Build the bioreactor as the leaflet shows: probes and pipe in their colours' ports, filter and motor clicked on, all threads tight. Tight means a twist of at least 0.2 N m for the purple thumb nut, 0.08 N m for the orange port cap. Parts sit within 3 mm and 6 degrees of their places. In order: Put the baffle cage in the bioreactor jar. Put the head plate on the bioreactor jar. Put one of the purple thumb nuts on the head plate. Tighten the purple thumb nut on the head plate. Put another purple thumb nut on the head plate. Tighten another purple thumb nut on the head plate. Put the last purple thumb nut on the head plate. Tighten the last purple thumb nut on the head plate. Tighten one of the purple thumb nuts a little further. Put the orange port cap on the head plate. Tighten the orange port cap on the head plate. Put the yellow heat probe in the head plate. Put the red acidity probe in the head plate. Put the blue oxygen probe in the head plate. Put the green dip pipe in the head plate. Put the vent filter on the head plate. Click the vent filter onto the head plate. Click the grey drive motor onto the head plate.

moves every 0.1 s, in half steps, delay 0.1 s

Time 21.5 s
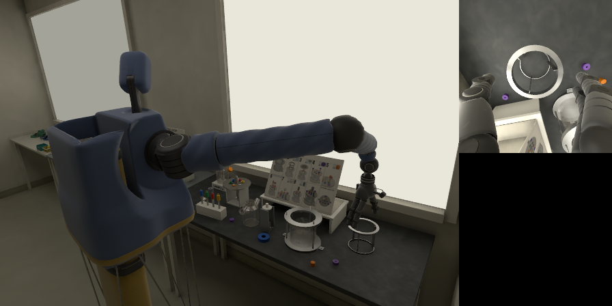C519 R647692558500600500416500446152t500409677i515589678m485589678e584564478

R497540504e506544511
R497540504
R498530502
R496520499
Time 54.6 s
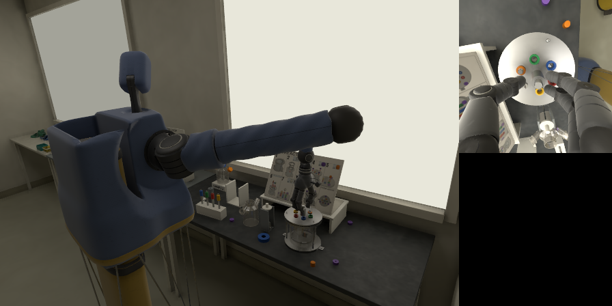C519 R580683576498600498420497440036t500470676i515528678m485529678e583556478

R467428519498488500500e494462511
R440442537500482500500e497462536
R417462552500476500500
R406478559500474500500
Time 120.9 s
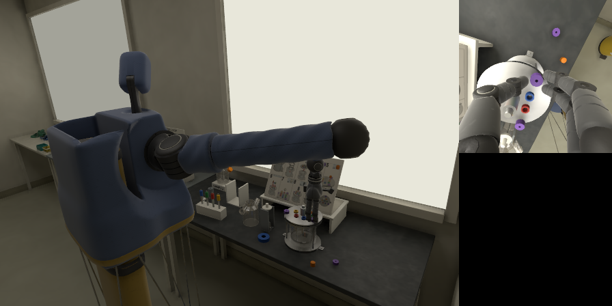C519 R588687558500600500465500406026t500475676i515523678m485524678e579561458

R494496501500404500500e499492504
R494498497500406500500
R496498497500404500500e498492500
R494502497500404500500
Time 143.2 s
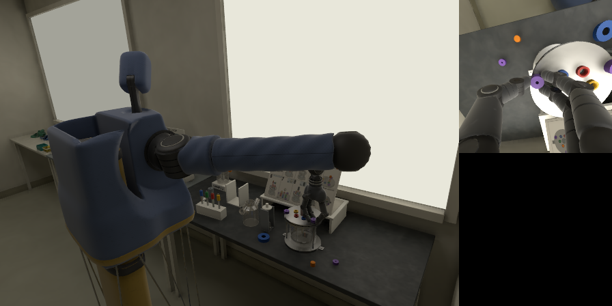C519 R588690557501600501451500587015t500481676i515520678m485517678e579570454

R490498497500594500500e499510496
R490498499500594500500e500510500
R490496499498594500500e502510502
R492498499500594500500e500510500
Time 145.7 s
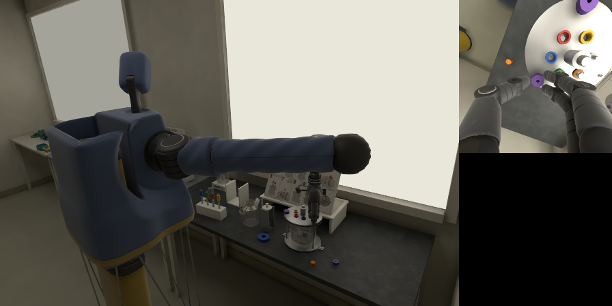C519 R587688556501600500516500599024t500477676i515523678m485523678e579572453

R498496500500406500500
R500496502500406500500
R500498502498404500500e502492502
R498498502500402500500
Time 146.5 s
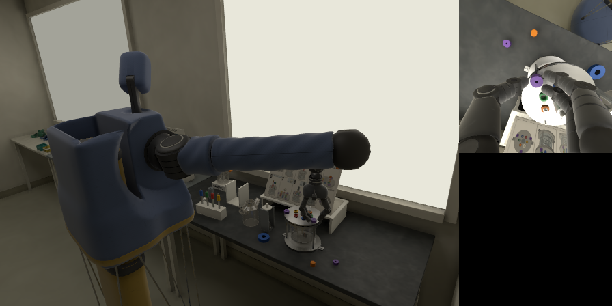C519 R588688557500600500404500529025t500475676i515523678m485523678e579569454

R495498503500402500500e501496506
R495496503500402500500
R496496501500402500500m500501500e500492502
R496496501500402500500
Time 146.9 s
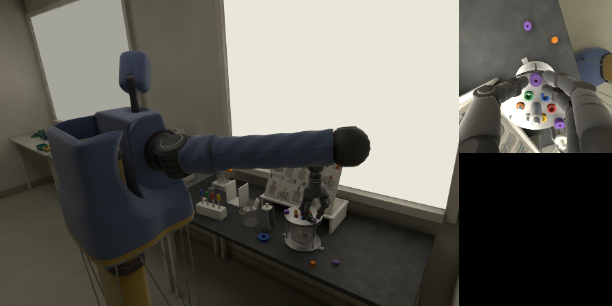C519 R588688557500600500410500457025t500475676i515523678m485523678e579567456

R496496501500402498500e499490504
R496498501500404500500
R494496501500402500500
R494496501500402500500e500494502
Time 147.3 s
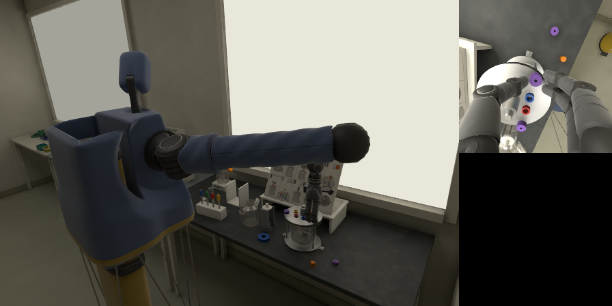C519 R587688558500600500462500408026t500475676i515523678m485524678e579565457

R496496499500404500500
R494496499500404500500
R494498499500404500500e500496502
R494500499500402500500
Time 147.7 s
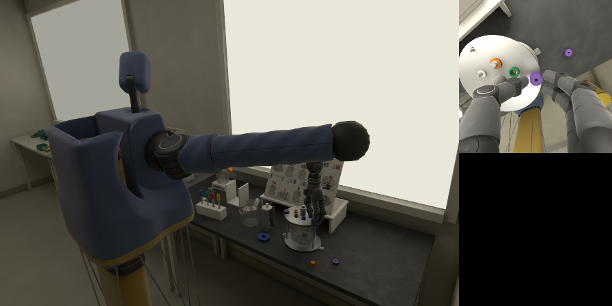C519 R587688557500600500533500405026t500475676i515523678m485524678e579563457

R496502499500402500500e500494502
R496506497500402500500
R496504499500402500500
R494504497500420500500e500498502
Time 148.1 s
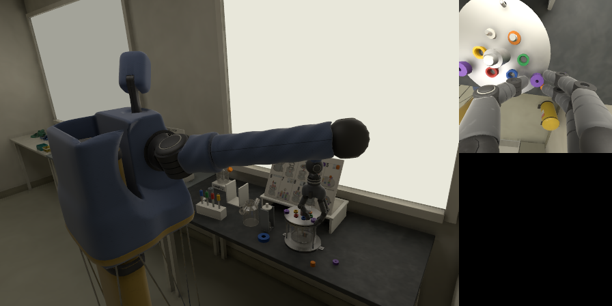C519 R587689557501600500592499460026t500475676i515523678m485524678e579562458

R496500497500460500500
R498498500500488500500
hold
hold
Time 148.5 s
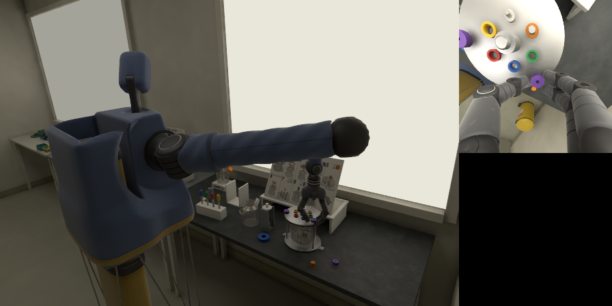C519 R587690557501600500598499478026t500475676i515523678m485524678e579561458

Rt500504500i500495500m500495500
R496496499
Rt500504500i500495500m500495500
Rt500504500i500500499m500495500
Rt500504500i500500499m500495500
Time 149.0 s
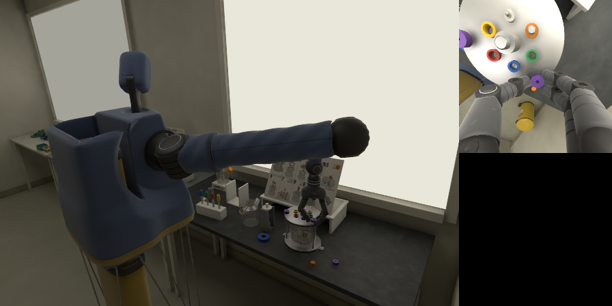C519 R587690557501600500597499478019t500479676i515521679m485520678e579561458

Rt500499500m500495500
Rt500501500m500499500
Rt500512495i500489496m500491496
Rt500525489i500480493m500482492
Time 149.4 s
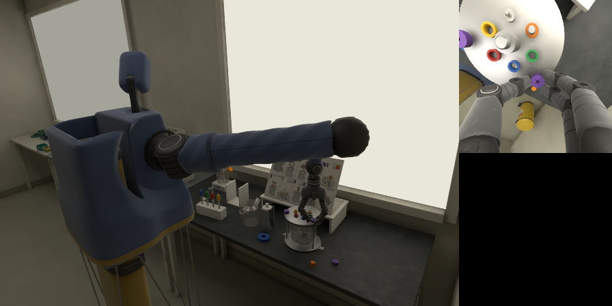C519 R587690557501600500597499478017t500480677i515522678m485516679e579561458

Rt500525488i500479492m500481491
R498496502500520500500
R500496502500558500500
R499496504500586500500t500524488e501508496
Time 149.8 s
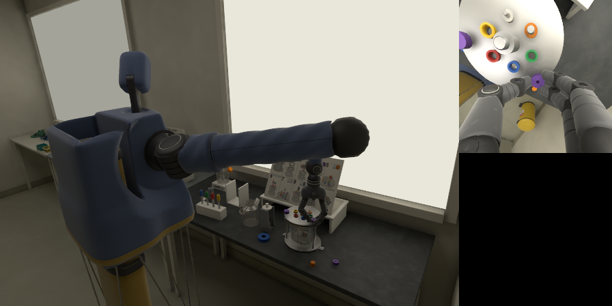C519 R586690557500600500596500472012t500483676i515520677m485514677e579561458

R500496502500596498500t500526487i500479492m500481492
R502496502500600498500t500531483i500475489m500477489
R502496502500600500500t500533481i500474488m500476488e501512494
R502496500500600500500
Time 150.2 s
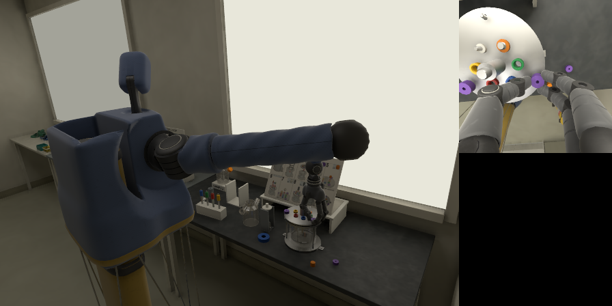C519 R587690558501600500558500418012t500482676i515519677m485514677e579563458

R502496500500598498500i500474489e500508498
R502496498500600498500
R503496496500600500500
R503496496500600500500e499508492
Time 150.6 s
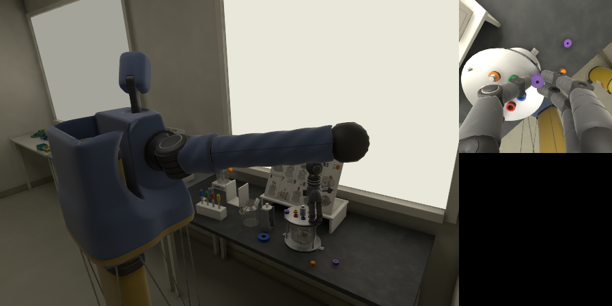C519 R587690558501600501478501402011t500483676i515519677m485514677e579566457

R501496494500600500500
R501494494500600500500
R499496494498600500500e501512496
R499496492498600500500
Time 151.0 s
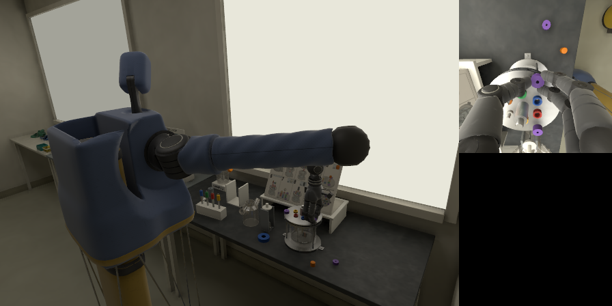C519 R588690558500600501424501435011t500483676i515519677m485514677e579567456

R497494491500600500500e498508490
R495496491500600500500e498506490
R495496491500598500500
R493494491498596500500
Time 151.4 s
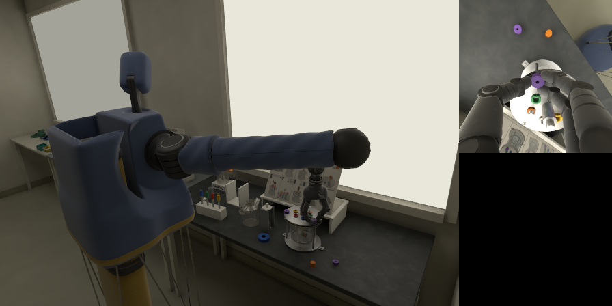C519 R589690558500600501401500513011t500483676i515519677m485514677e579569455

R493494493498594500500
R493496493500594500500e499508496
R491494493500594500500e499504496
R491494495500596500500e499506496
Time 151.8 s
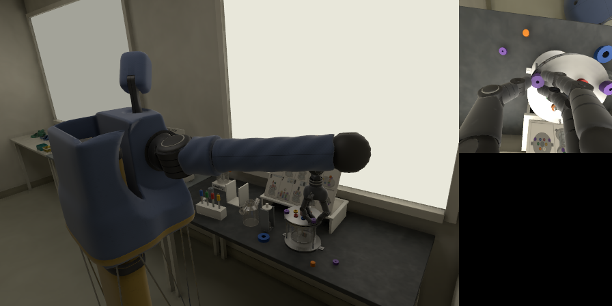C519 R589690557501600501432500574011t500483675i515519677m485514677e579571454

R490496497500596500500e499508496
R490494497500596500500
R490494499498596500500
R490494499498596500500
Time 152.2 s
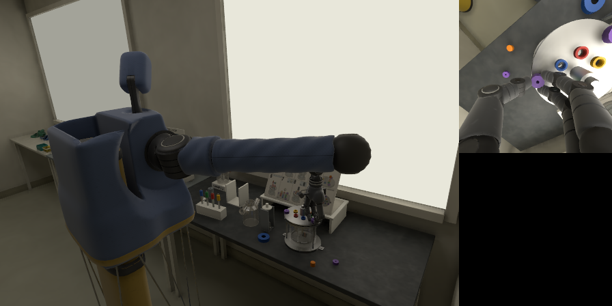C519 R588690556501600501488499599011t500483675i515519677m485515677e579572453

R490494500500596500500e500506500
R492494501500586500500e500502500
R492494501500562500500e500504500
R494494501500542500500t500532483m500473488e500506500
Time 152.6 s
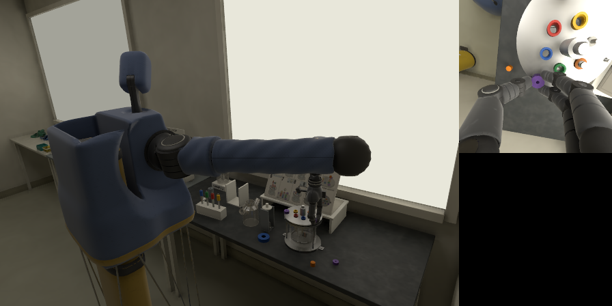C519 R587690556501600500553499585011t500483675i515519677m485516677e579573453

R498498500500494500500
hold
hold
hold
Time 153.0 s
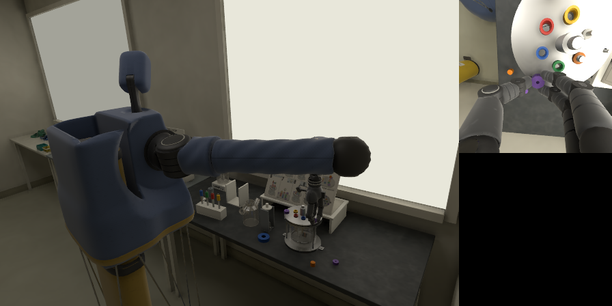C519 R587690556501600501558499582011t500483675i515519677m485515677e579574453

hold
R496496501500534500500
R493496503500560500500
R494496501500546500500
Re500496502
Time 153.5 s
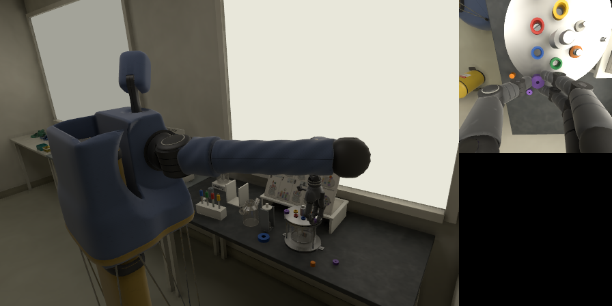C519 R587690556501600501574499567011t500483675i515518677m485516678e579575453

hold
R496496501m500472486
R496496501500504502500t500525487i500481492m500478490
Rt500509497i500493498m500492498
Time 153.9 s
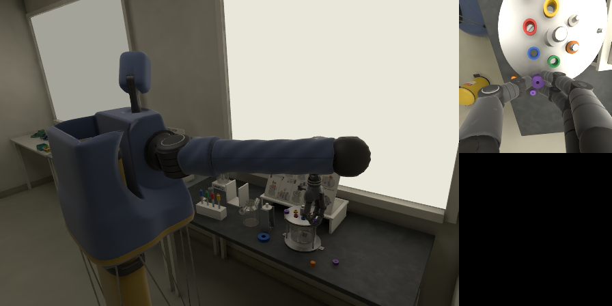C519 R587690556501600501578499562011t500483675i515518677m485516678e579574453

Rt500499500i500501500m500501500
Rt500498500i500502500m500502500
Rt500497500i500503500m500503500
Rt500496500i500504500m500503500
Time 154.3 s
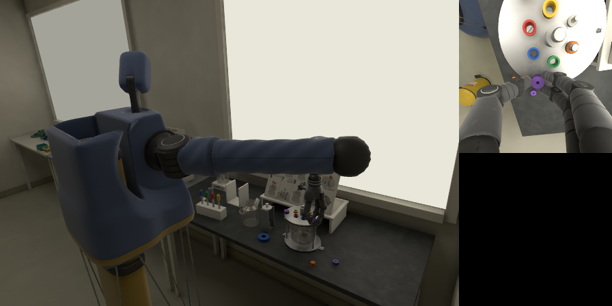C519 R587690557500600500579500561017t500480676i515520678m485520678e579574454

Rt500491500i500509500m500509499
Ri500510500m500510499
Ri500505500m500507499
Ri500501500m500502500
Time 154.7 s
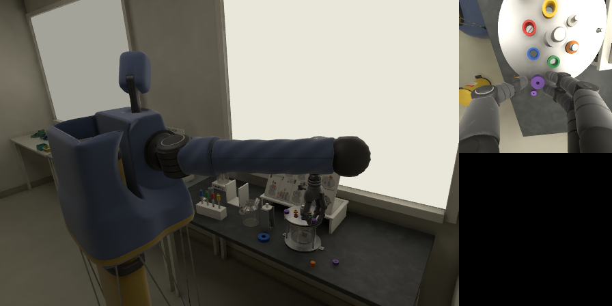C519 R587690557500600500579500561033t500472676i515529678m485528678e579574454

R498494500i500498500
R498478500
R500462500500494498500e496480497
R516458498500464500500e496476497
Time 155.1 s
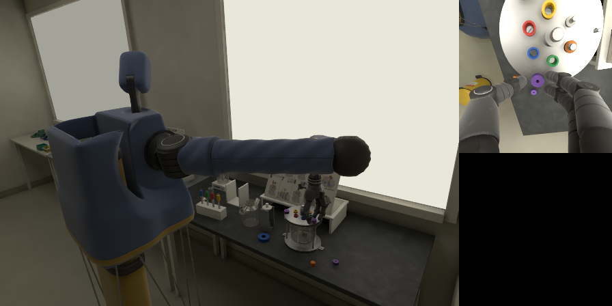C519 R587687556501600500578499562034t500471676i515528678m485528678e579572453

R535464497500434500500e497482495
R544482490500422500500e496480497
R548498487500420500500e498484500
R547506483498420500500e500498500
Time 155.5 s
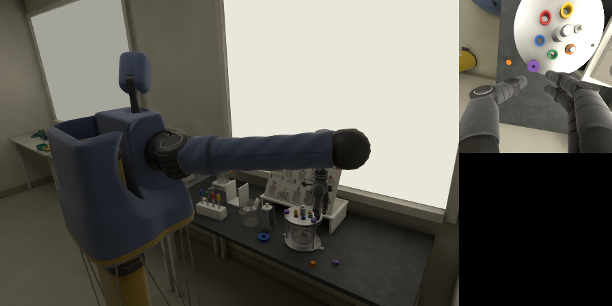C519 R597683555500600501536499593034t500471676i515528678m485528678e578567452

R542514478498420500500e499504494
R537520471500418500500e496506487
R529524466500418500500e494506483
R520528461500418498500
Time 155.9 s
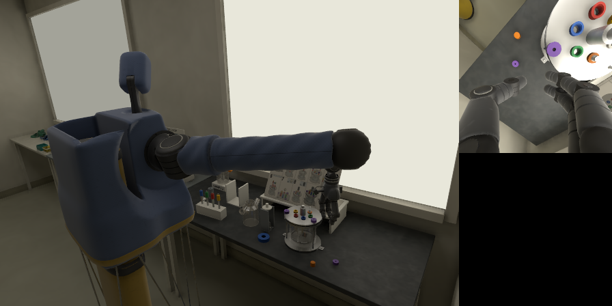C519 R605687550499600500484500599034t500471676i515528678m485528678e577567451

R514530460500418498500
R507534456500416500500
R500538458500414500500
R498542459500410498500
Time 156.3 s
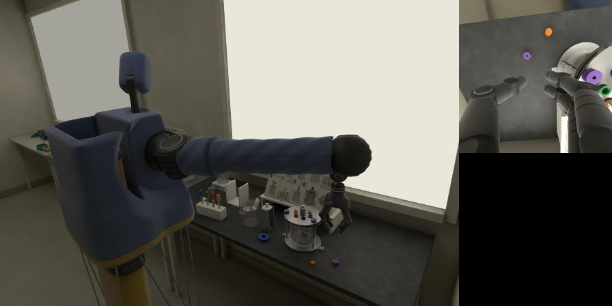C519 R608694541499600500429500571034t500471676i515528678m485528678e576570446

R496544461500410498500
R494546463500412500500
R494548473500416500500e496512487
R495544481500424498500
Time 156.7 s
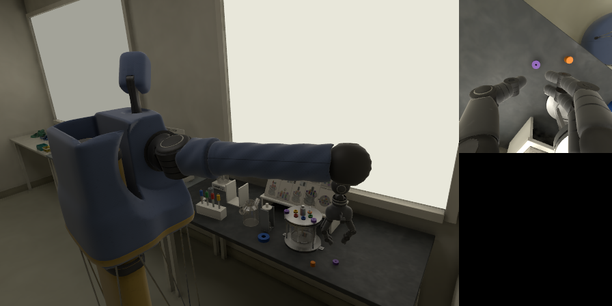C519 R608705533500600500401500512034t500471676i515528678m485528678e574574441

R495534491500440498500e499522494
R497524495502458500500e497534491
R498510498500480500500e499522494
hold
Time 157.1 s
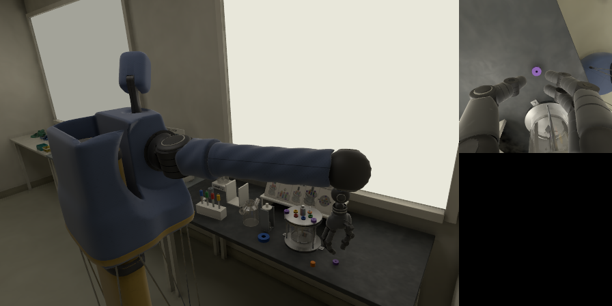C519 R608713531500600500404500472034t500471676i515528678m485528678e573578439

hold
R496496501500500500500
R496502501
R496518501
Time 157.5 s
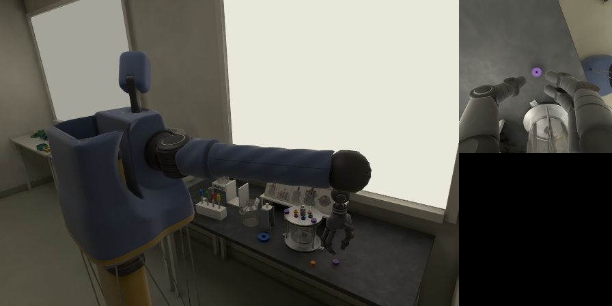C519 R608713531501600500404501472034t500471676i515528678m485528678e573579439

R496534499
R496546499
R498550500
R496548499
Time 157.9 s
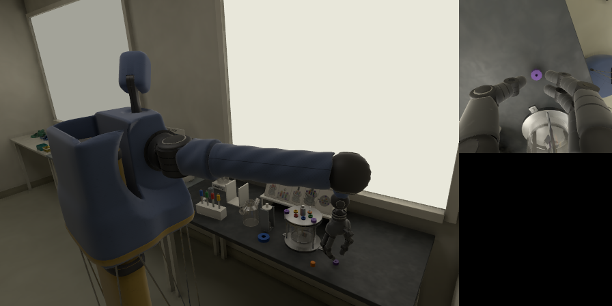C519 R607721531500600500404500472034t500471676i515528678m485528678e574582442

R496538499
R498524500e500528502
R498514500
R496506499
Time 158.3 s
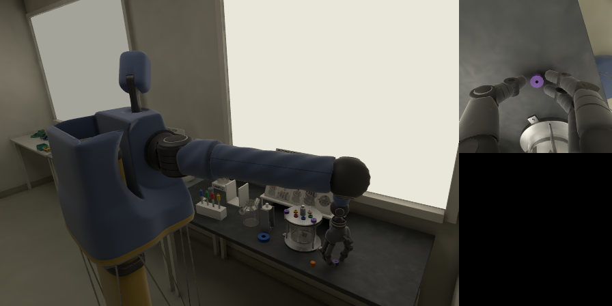C519 R607729531500600500404500472034t500471676i515528678m485528678e575586444

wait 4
Ri500499500m500499500
Rt500504500i500496500m500496500
hold
Ri500496500m500496500
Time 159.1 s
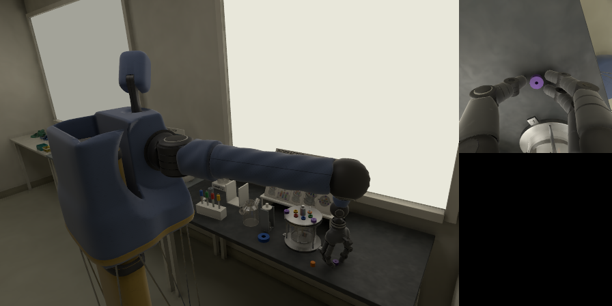C519 R607730531501600500404501472032t500472676i515527678m485527678e575587444

Rt500503500i500496500m500496500
Rt500503500i500496500m500496500
Rt500503500i500496500m500496500
Rt500503500i500496500m500496500
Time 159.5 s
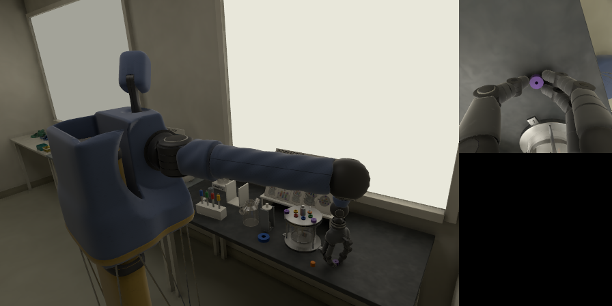C519 R607730531501600500404501472021t500477676i515521678m485521678e575587444

Rt500503500i500496500m500496500
Rt500498500i500501500m500496500
Rt500499500i500499500m500501500
Rt500503499i500497499m500499499
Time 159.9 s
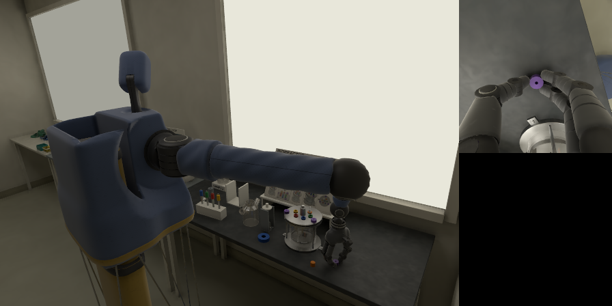C519 R607730531501600500404501472019t500477676i515520678m485518678e575587444

Rt500508498i500494498m500496498
Rt500508498i500494498
Rt500505498
R498482502500496500500t500505499m500495499
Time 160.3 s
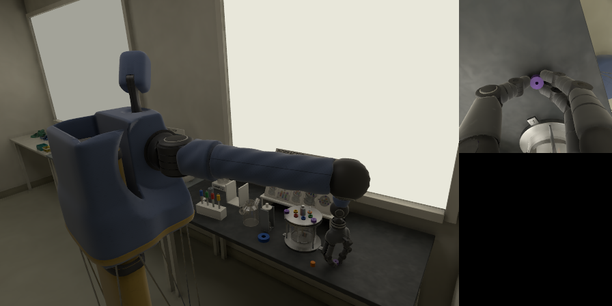C519 R607730531501600500404501472016t500480676i515518678m485518677e575587444

R498462502500492500500
R499438510500470500500
R503420521500440500500t500506498i500495499
R508408540500418500500t500507497i500494498m500494498e507464517
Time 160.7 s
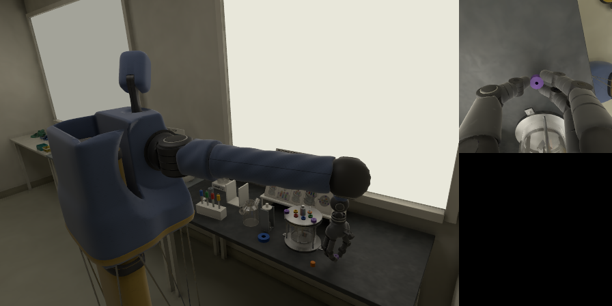C519 R608719533501600500413501450015t500480676i515518678m485518678e574583442

R510408556500408500500t500508497i500493498m500493498e515460535
R510412570500406502500t500508497e520460552
R509418576498406502500e523464560
R504422580500408500500e521464562
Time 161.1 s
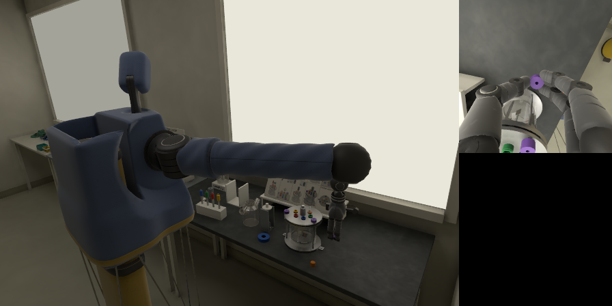C519 R610702545500600501457501409015t500480676i515517678m485517678e577576448

R497426585500406500500e521456572
R487432585500404500500
R478434590500404500500
R466440588500406500500
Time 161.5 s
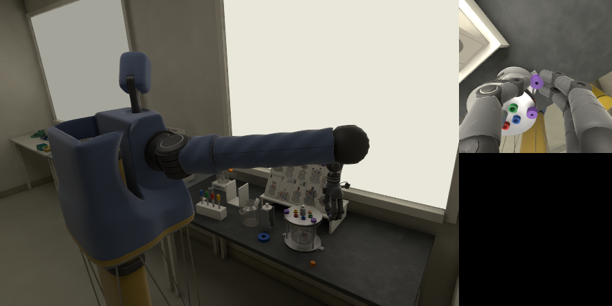C519 R609687563500600501526501404014t500480676i515517678m485517678e581567462

R459446587500406500500e511460573
R451456582500412500500e509464572
R449466571500422500500e507470564
R451480557500434502500
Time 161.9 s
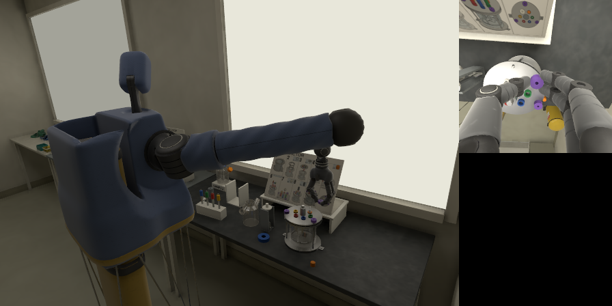C519 R598677583500600500585500447014t500480676i515517678m485517678e583557480

R457492546502444502500
R467506533502456502500
R479514519500468500500
R489512508500482500500
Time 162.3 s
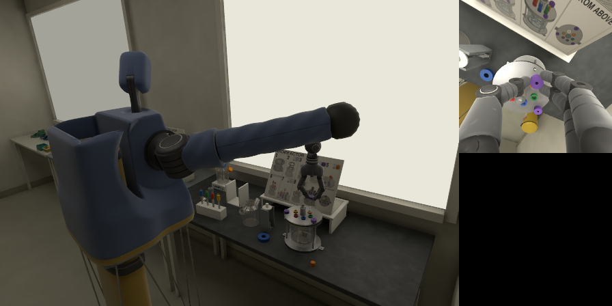C519 R592678590500600500598500479014t500480676i515517678m485517678e584556488

hold
hold
hold
hold
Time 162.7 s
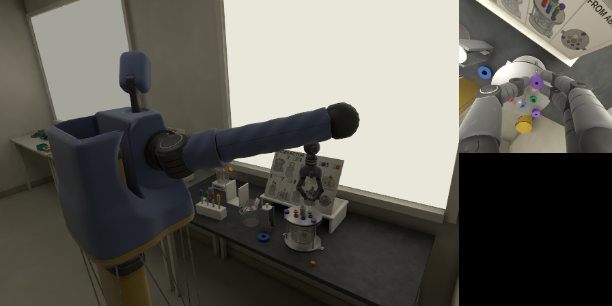C519 R591679590499600500598501481014t500480676i515517678m485517678e584556488

R498498502500498500500
R498504502500492498500
R496508501501488496500
R496508501501486496500
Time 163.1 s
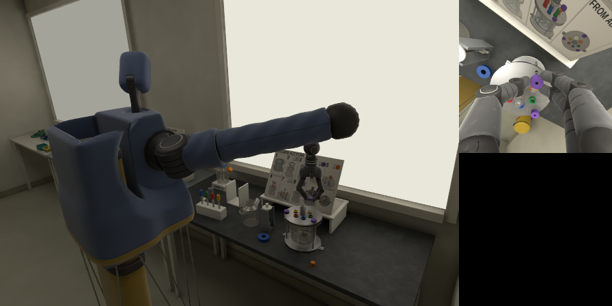C519 R591680591500600500599500485014t500480676i515517678m485517678e584556489

R498508502498486498500
R498508502498490498500
R496508501500496498500
R496508499
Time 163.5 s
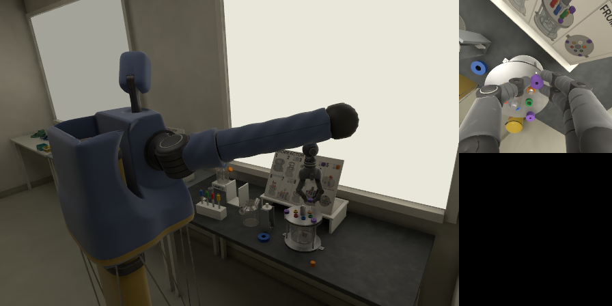C519 R591682591502600500600498494014t500480676i515517678m485517678e585557490

R496508499
R498508500
R498508502e501504508
R498508502
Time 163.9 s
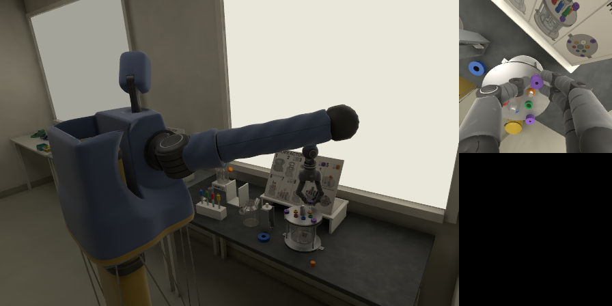C519 R591685591502600500600498493014t500480676i515517678m485517678e585558490

R496506501
R496508499
R496508499
R498506500i500494498m500492497
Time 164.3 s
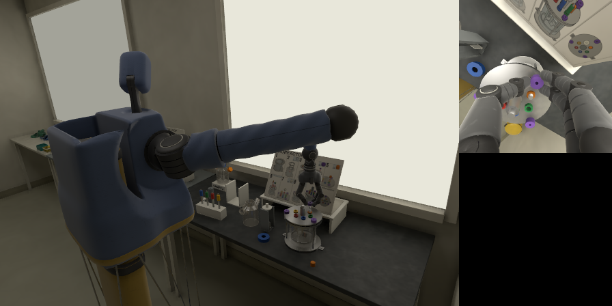C519 R591687591502600500600498493014t500480676i515517678m485517678e585559491

R498506500
R496504499
R496504499
hold
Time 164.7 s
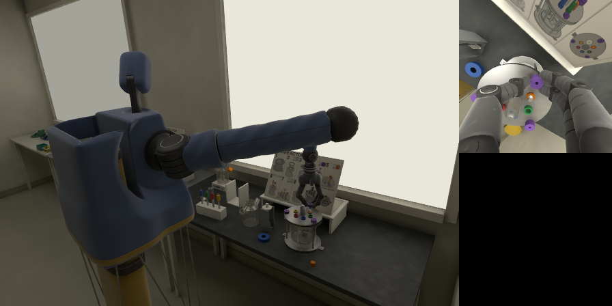C519 R591689591502600500600498493014t500480676i515517678m485517677e585560491

R498502502
R498500502
R498496500
hold
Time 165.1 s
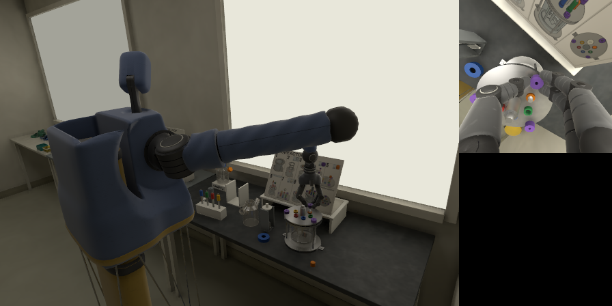C519 R591689591502600500600498493014t500480676i515517677m485517677e585560491

hold
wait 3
R496498501500528500500t500507498i500496499m500494498
R498498502500558500500
R498496502500578500500
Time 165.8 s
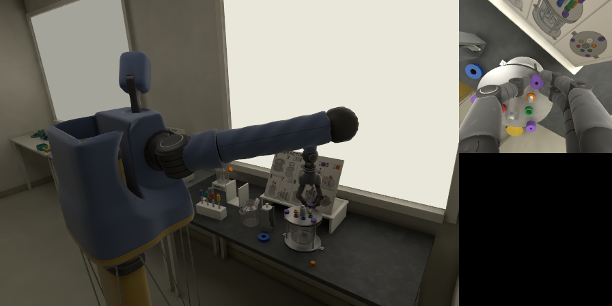C519 R591689591502600500599498486014t500480676i515517678m485517677e585561491

R498498500500592500500t500509497i500495498m500493497e502516498
R498498500500596498500
R498498500500596498500
R498498498500598500500i500495499
